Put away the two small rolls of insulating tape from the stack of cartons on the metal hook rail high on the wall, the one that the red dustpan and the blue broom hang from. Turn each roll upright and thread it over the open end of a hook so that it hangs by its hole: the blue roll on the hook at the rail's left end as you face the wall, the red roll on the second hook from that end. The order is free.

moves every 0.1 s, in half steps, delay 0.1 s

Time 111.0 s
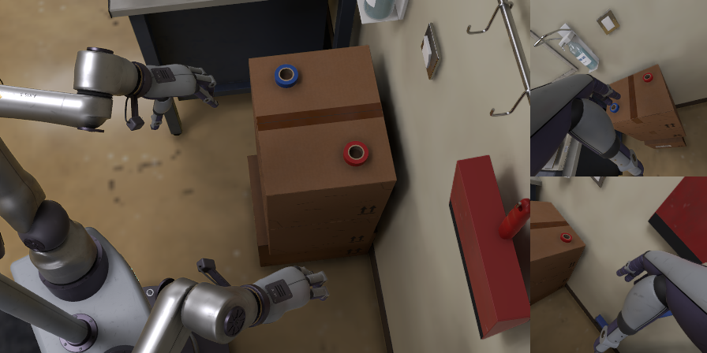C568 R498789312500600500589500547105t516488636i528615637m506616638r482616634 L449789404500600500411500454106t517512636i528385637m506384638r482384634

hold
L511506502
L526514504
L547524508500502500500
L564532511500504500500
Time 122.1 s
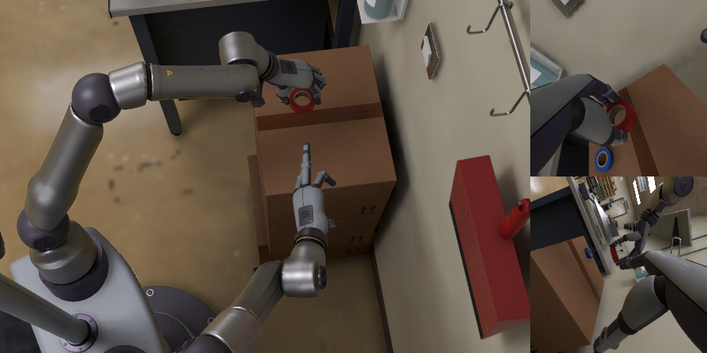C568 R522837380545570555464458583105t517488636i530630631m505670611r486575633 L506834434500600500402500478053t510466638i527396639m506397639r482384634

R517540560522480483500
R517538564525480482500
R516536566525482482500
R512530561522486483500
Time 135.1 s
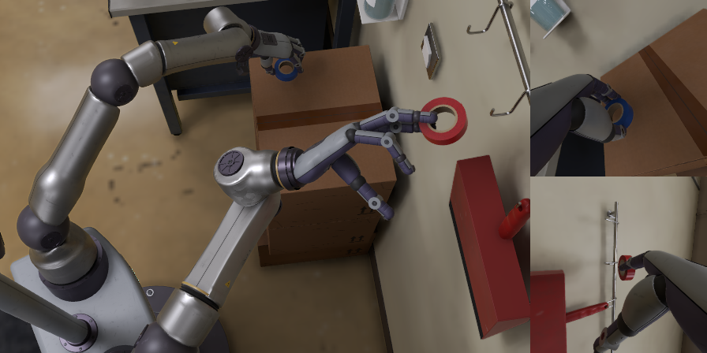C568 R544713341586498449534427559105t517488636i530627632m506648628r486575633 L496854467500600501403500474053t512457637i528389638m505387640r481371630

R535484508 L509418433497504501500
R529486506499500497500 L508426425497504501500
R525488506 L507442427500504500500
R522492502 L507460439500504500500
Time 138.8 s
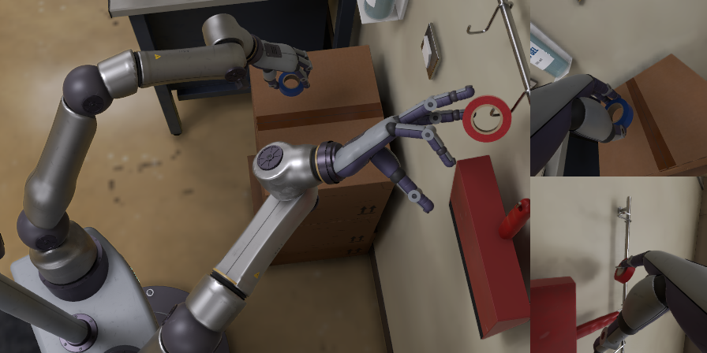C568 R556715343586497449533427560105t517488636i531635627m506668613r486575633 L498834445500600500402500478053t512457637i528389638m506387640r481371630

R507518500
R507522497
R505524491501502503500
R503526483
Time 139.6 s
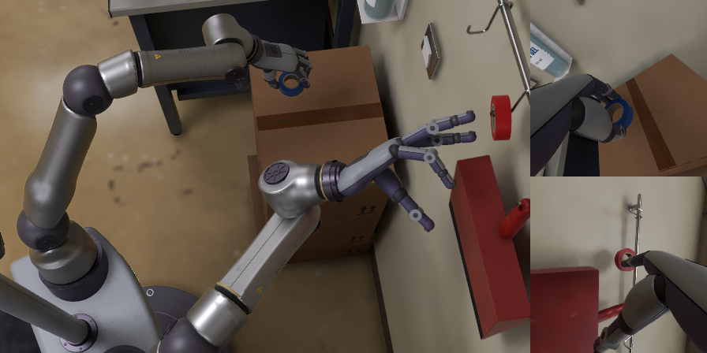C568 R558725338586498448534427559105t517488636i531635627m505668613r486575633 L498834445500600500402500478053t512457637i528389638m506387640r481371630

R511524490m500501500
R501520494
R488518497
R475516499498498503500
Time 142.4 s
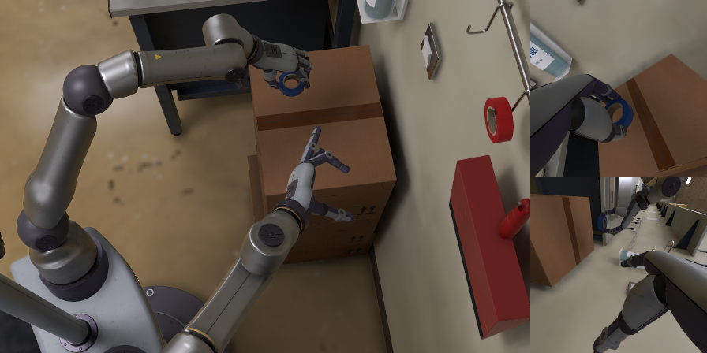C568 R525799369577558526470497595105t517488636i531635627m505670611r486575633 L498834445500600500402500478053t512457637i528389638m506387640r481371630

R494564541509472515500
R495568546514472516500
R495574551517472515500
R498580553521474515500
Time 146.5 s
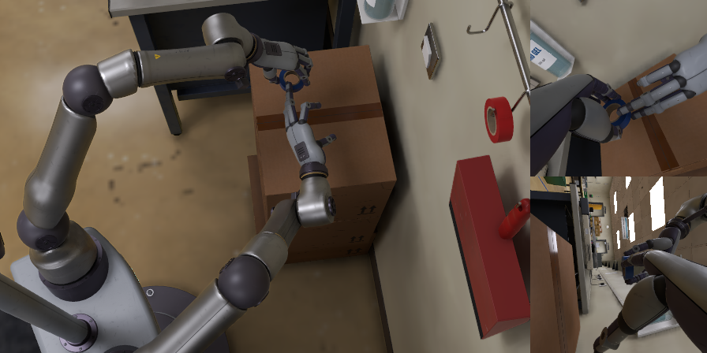C568 R518849431541541581437449558105t517488636i530634628m506657624r486575633 L499834446501600501403501477052t506455636i528389638m506385639r481371630

R504498505i499494504m500494504
Ri499493504
Ri499494503m500494503
Ri500498501m500494504
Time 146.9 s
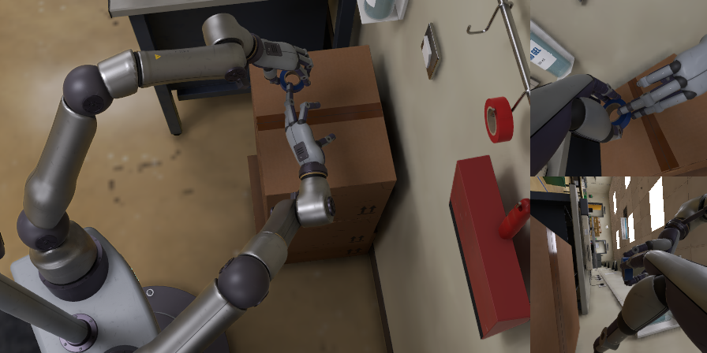C568 R518849431541541582437448558105t517488636i530630630m506653627r486575633 L499834446501600501403501477052t507455636i528388638m506384639r481371630

Ri500501499m500493504
Ri500504498m500491505
Ri501505497m500490506
Ri501506497m500491505
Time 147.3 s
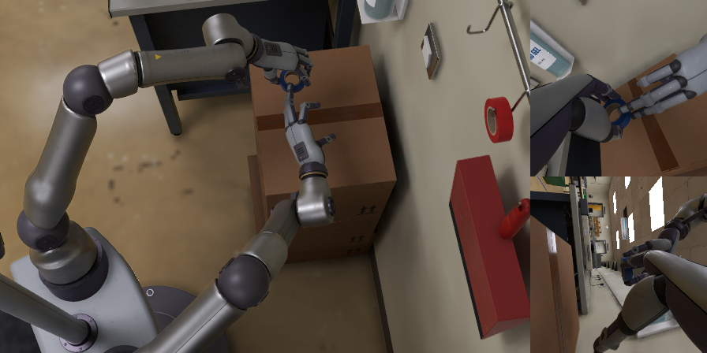C568 R518849431541541582437448558105t517488636i530633629m505650628r486575633 L499834446501600501403501477052t506455636i528388638m505384639r481371630

hold
Ri500501499
Ri500498501
Ri499494504
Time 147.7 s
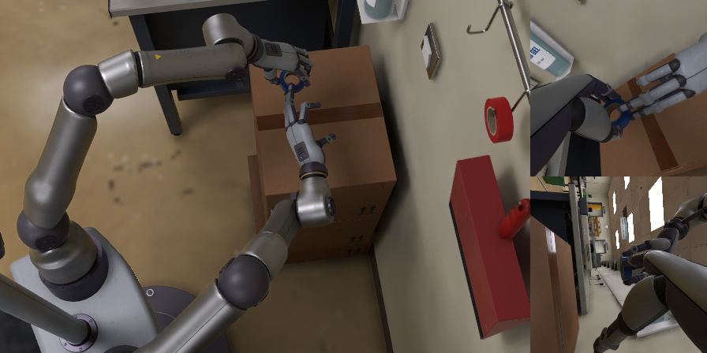C568 R518849431541540582437448558105t517488636i531637626m505649628r486575633 L499834446500600501403501477052t506455636i528388638m505384639r481371630

Ri499491506
Ri499493505
Ri499489506
Ri499488506
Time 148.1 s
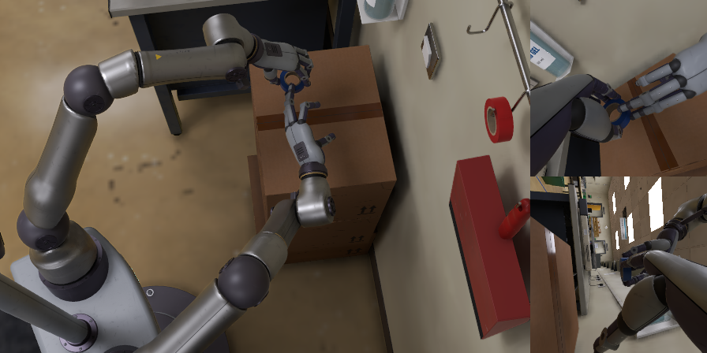C568 R518849431541540582437448557105t517488636i530634628m506647630r486575633 L499834446500600501403501477052t507454636i528388638m505384639r481371630

hold
Ri499489505
Ri499493503
Ri500498501
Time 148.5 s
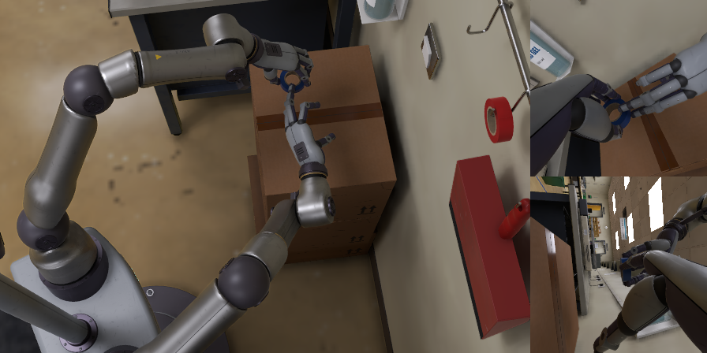C568 R518849431541540582437448557105t517488636i530627632m505646630r486575633 L499834446501600501403501477052t507454636i528388638m506384639r481371630

Ri500501500
Ri500502499
Ri501505497
Ri501510494
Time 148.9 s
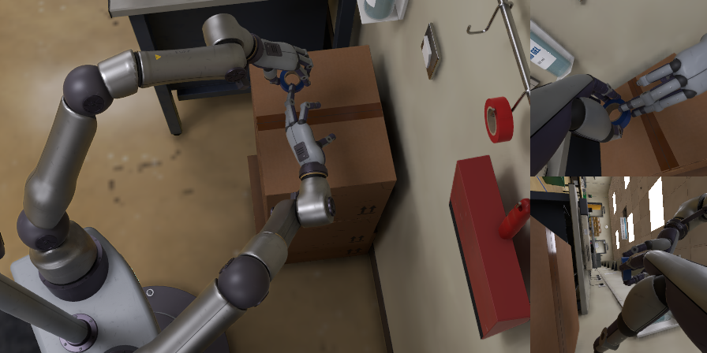C568 R518849431541541582437448558105t517488636i530628632m506647629r486575633 L499834446501600501403501477052t507454636i528388638m506384639r481371630

Ri501510494
Ri501508496
hold
Ri500499501
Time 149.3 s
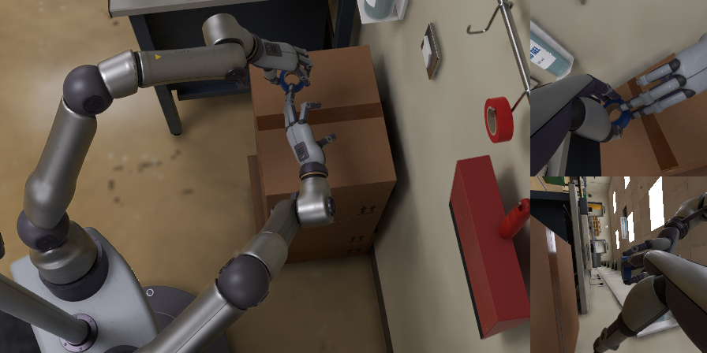C568 R518849431541541582437448558105t516487636i531636626m506648629r486575633 L499834446500600501403501477052t506454636i528388638m505384639r481371630

Ri499494504
Ri499493504
Ri499491505
Ri499490505
Ri499489505
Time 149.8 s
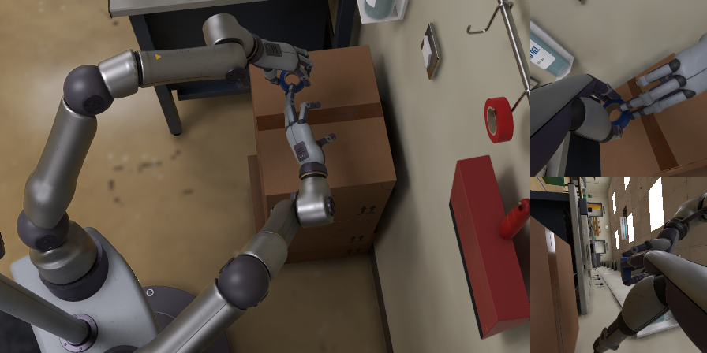C568 R518849431541540582437448557105t516487636i530634628m506646630r486575633 L499834446500600501403501477052t506454636i528388638m506384639r481371630

Ri499489505
Ri499494504
Ri499494504
hold
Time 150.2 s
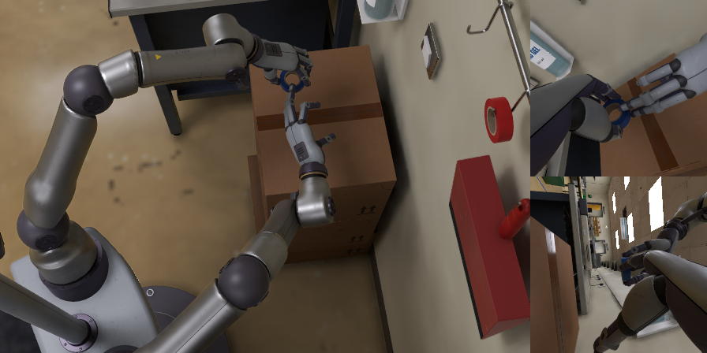C568 R518849431541540582437448557105t517488636i530627632m505645630r486575633 L499834446501600501403501477052t507454636i528388638m505384639r481371630

Ri500502499
Ri501511494
Ri501509495
hold
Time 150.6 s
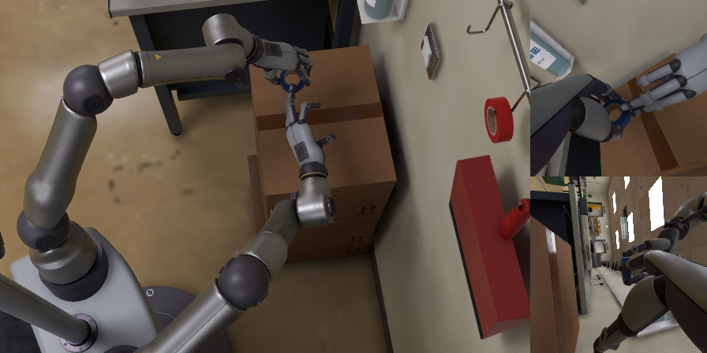C568 R518849431541541581437448558105t517488636i530627632m505647630r486575633 L499834446501600501403501477052t507454636i528388638m505384639r481371630

Ri501506496
Ri501506496
Ri501505496
Ri500502499
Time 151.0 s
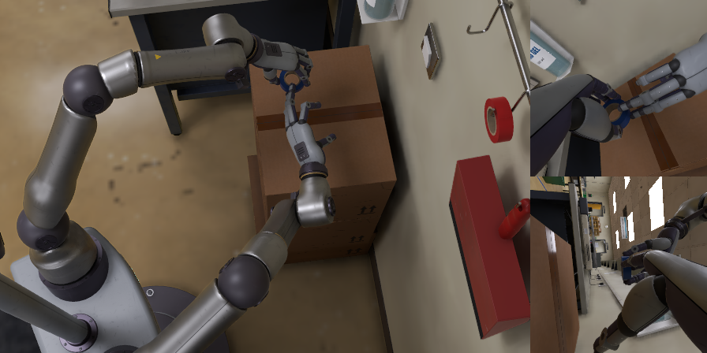C568 R518849431541541581437448558105t516487635i531637626m506647629r486575633 L499834446500600501403501477052t506454636i528388638m505384639r481371630

Ri500497502
Ri499494504 Lt506513503i501487495m500489498
Ri499492505 Lt513526503i502484493m500484496
Ri499492505 Lt514527503i502484493m500483495
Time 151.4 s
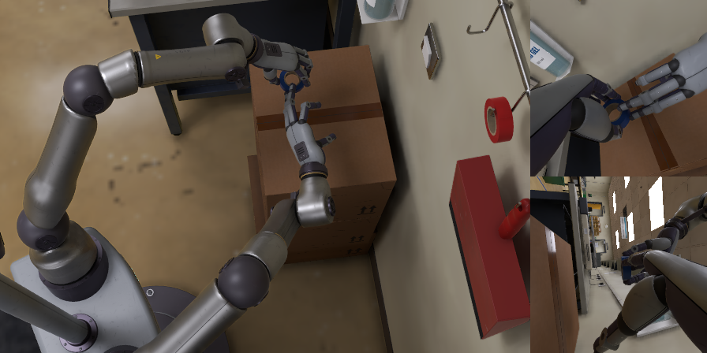C568 R518849431541541581437448558105t516487635i531637626m505646630r486575633 L499834446500600500403500477053t507454636i528387637m505383639r481371630

Rm500498501 Lt507523501i501487494m500486496
Ri500501499 Lt498510499i500497499m500497499
Ri500503498 Lt496499499m500503501
Lt497494499i500503502
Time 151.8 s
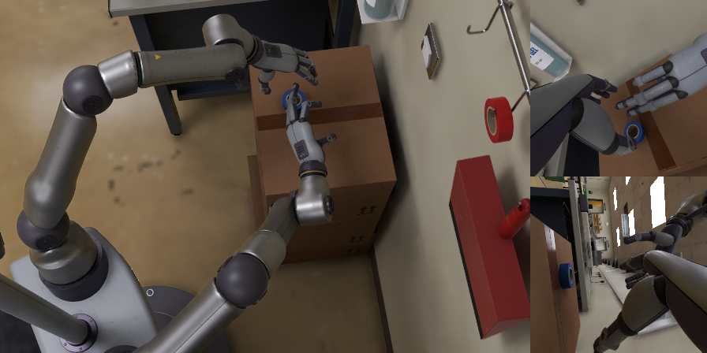C568 R519849432543542580439449560105t517488636i530630630m505642632r486575633 L498834445500600500403500478100t518483638i530369630m506365635r481371630

Ri500502499 Lt499493499m500504501
hold
Lt500497499
hold
hold
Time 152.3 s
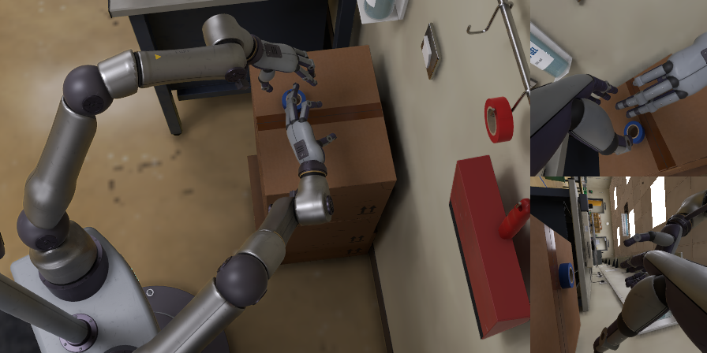C568 R519849432543542580439449560105t517488636i530633629m505642632r486575633 L498834445500600500402500478088t516475637i530371631m506370636r481371630

hold
R504498486
R509498470 L500502500
R514498450 L501512506
R515498437 L502526513500502500500
